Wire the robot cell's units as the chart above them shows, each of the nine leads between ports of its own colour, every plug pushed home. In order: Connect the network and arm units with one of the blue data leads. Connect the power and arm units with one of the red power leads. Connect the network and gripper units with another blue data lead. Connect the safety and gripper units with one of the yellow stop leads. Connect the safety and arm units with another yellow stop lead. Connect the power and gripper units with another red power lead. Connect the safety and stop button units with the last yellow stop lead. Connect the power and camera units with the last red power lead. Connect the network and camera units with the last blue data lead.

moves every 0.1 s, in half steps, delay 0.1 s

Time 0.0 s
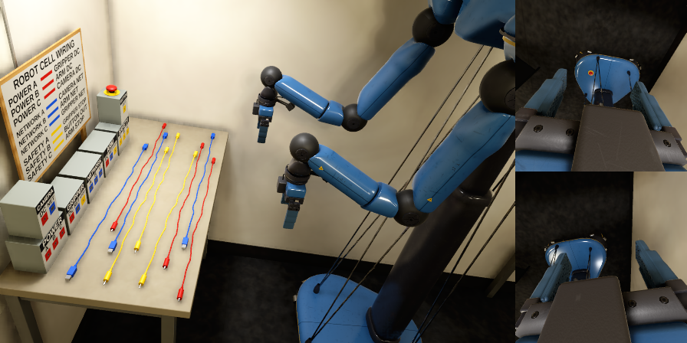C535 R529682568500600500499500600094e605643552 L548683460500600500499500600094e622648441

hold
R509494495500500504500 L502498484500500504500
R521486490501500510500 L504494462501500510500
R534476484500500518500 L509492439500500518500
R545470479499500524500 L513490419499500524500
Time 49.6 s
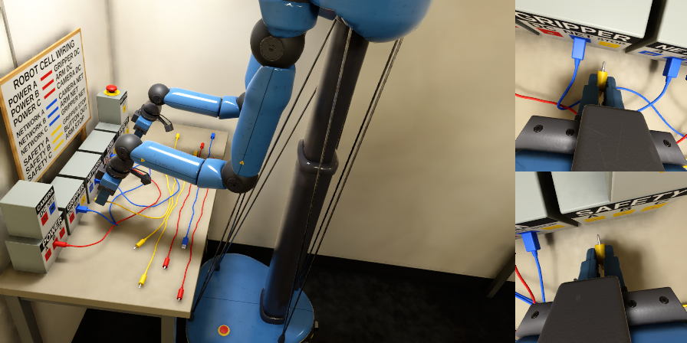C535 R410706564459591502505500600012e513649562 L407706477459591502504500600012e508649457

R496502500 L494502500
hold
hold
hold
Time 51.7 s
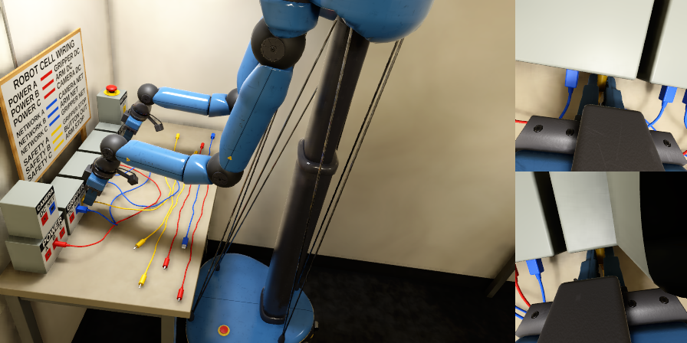C535 R402707564460592502504500600012e505648562 L399708478460592502504500600012e500648458

L500500500
hold
hold
hold
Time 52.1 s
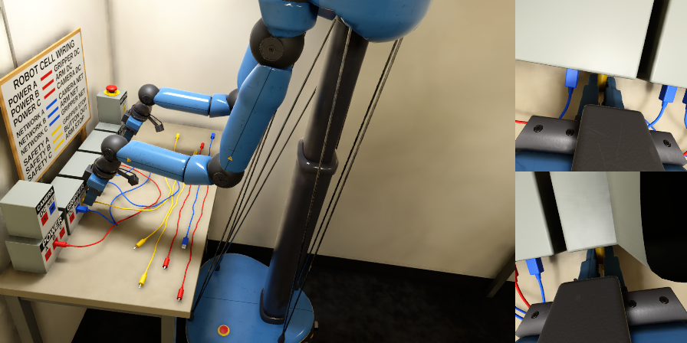C535 R402707564459591502504500600012e506648562 L399708478459591502504500600012e500648458

L502500500
L504500500
hold
hold
R504498500500500500510 L504500500500500500510
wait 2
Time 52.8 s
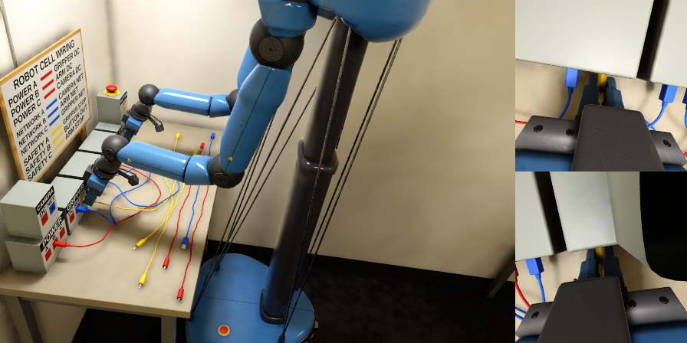C535 R402707564459591502504500600012e506648562 L399708478459591502504500600013e501648458

hold
hold
hold
R506488500500502500500 L506488500500498500500
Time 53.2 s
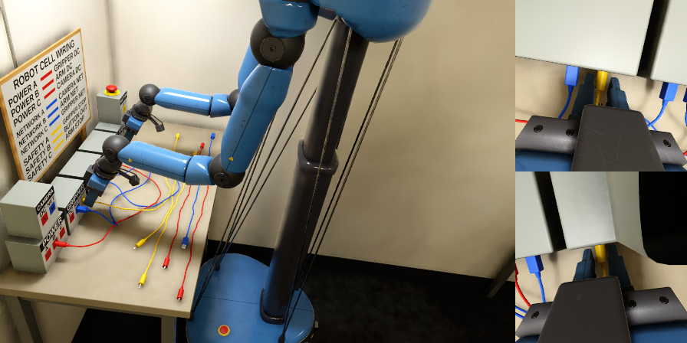C535 R402707564459591502504500600022e506648562 L399708478459591502504500600022e501648458

R514470500500504500500 L514468498500496500500
R522458499500512500500 L522458497500488500500
R530460501500522500500 L526460497500476500500
R534466503500530500500 L530468495500468500500
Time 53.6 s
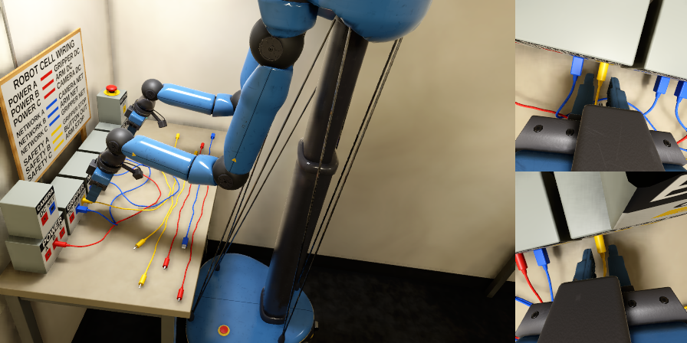C535 R406700564459591504511500599022e509649562 L403701477459591499497500600022e504648458

R538472505500534500500 L534474495500464500500
R540478511500534500500 L538480491500464500500
R543488521500534498500 L537486485500464500500
R541494527500534498500 L539492483500464498500
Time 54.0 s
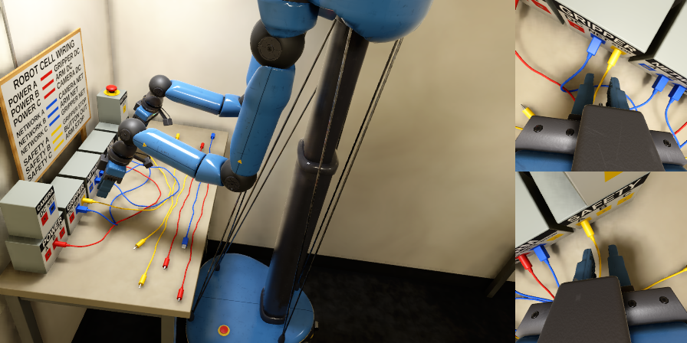C535 R415695566461591515536500593022e516649562 L411696475460591488470499595022e509649457

R539498533500534500500 L541496479500464498500
R537500537500534500500 L539498477500464500500
R535502537500534500500 L537502473500464500500
R533504539500534500500 L537504473500464500500
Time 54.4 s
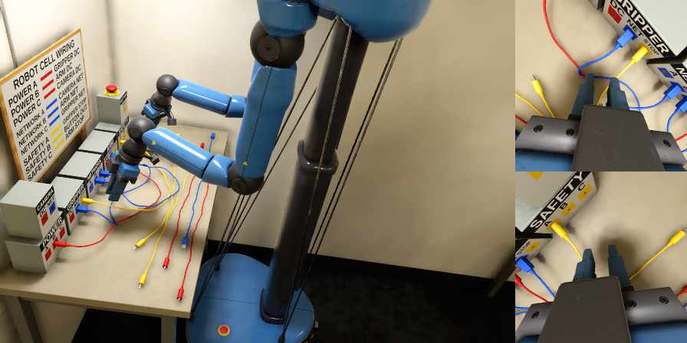C535 R423694574467591524559500581022e522650562 L419695470465591478444499583022e514650456

R533508539500532500500 L537506473500464498500
R531508539500534500500 L537506471498466498500
R533506539500534498500 L537506471498466500500
R533506541502534498500 L537508473500464500500
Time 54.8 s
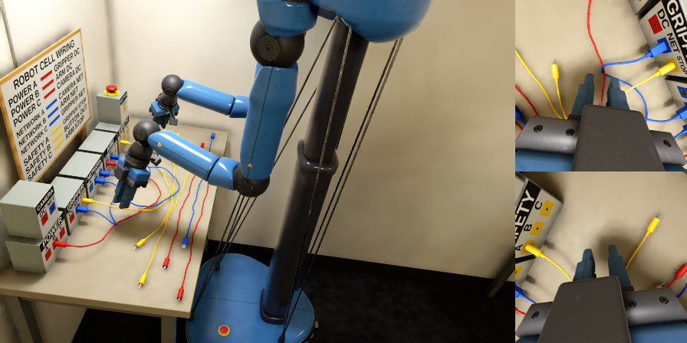C535 R431696582474591531578501562022e525650562 L428696464473591469424500565022e517650454

R533506539502534500500 L535508473500464500500
R533508539500534500500 L535510471500464500500
R533510539500534500500 L535512471500464498500
R531514537500534500500 L535514473500464498500
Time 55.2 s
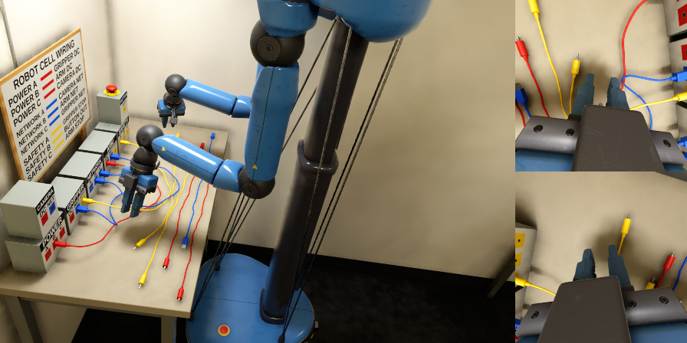C535 R438698591484591537592500540022e527650561 L436698458483591463409500541022e521650453

R529520537500534500500 L531518473500464500500
R525524533500532500500 L527524475500466500500
R517528527500530500500 L519528479500468500500
R509530520502526498500 L511526484500472500500
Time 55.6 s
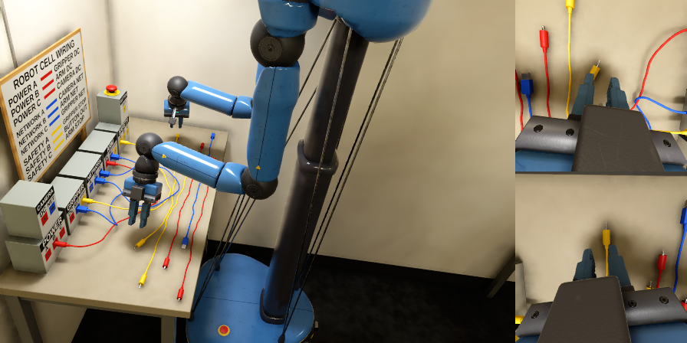C535 R444703599493592540599501515022e527650561 L442703452494591460401500515022e523650453

R504524512502520498500 L504522490500478500500
R502516506500514500500 L502516494500486500500
L500506498500494500500
hold
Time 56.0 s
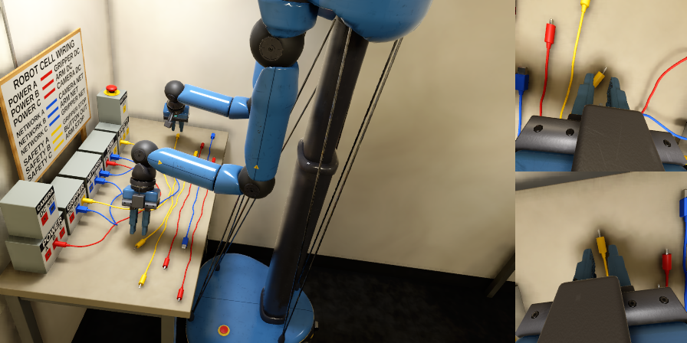C535 R445707602500591541600500501022e524650562 L443708450500591459400500500022e521650453

hold
hold
hold
hold
L498500500
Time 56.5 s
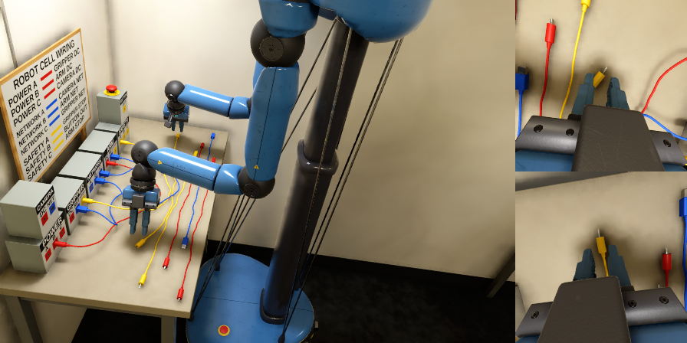C535 R445707601500591540600500501022e524650562 L443707450500591459400500500022e521650453

hold
hold
hold
L502500502500508500500
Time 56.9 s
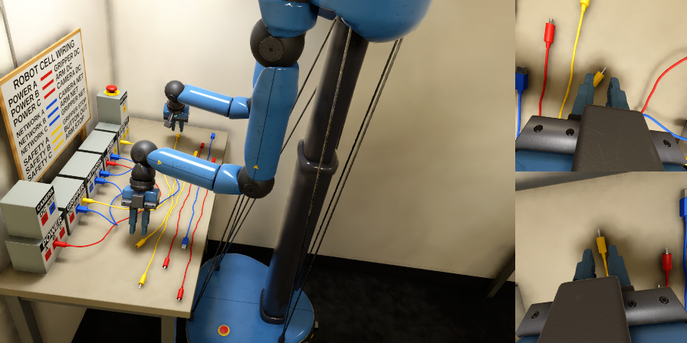C535 R445707601499591540600500501022e524650562 L443707450500591459400500500022e521650453

L502500502500518500500
L504498504500524500500
L506498506500528500500
L506500506500532500500
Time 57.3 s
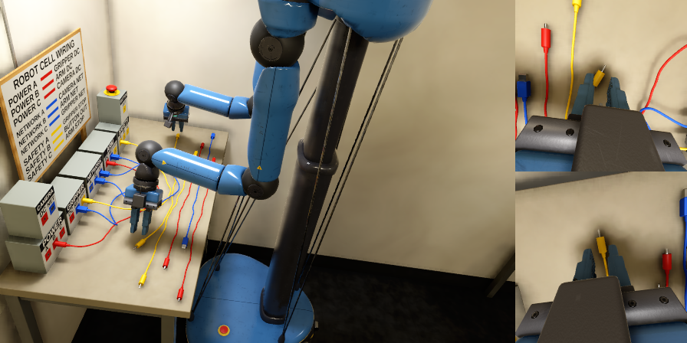C535 R445707601500591540600500501022e524650562 L444707451494591460401500514022e523649453

L506500506500534500500
L506498506500532500500
L506498506500528500500
L504500504500522500500
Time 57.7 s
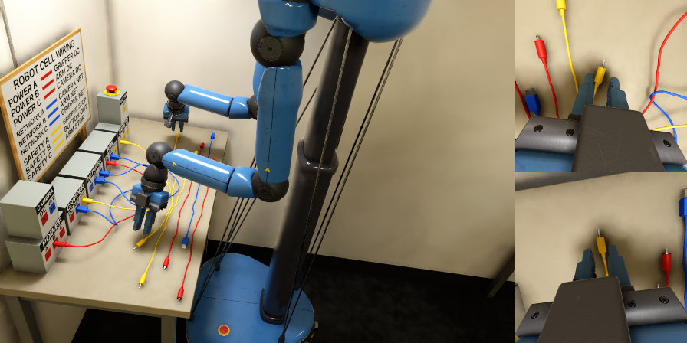C535 R445707601499591540600500501022e524650562 L445707452484591463408500539022e530649451

L504500502500518500500
L502500502
hold
hold
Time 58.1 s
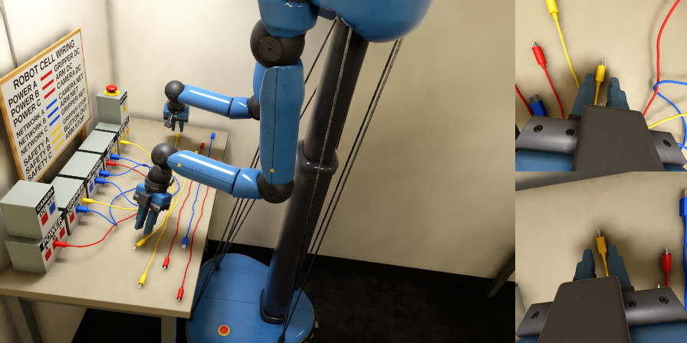C535 R445707601499591540600500501022e524650562 L446707452481591464412500548022e533648449

hold
R498518504 L498518496
R498536508500498500500 L496536492500498500500
R500542510 L496540492
R498538508 L496538492
